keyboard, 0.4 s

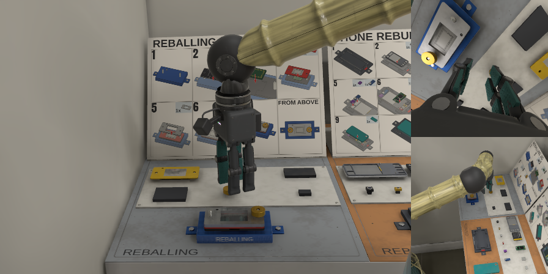R 39 434 860, 1 100 0, -35 1 94, 40. Camera 487, -2 37 93, 100 4 0

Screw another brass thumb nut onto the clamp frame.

> a11 f5 w32 e2
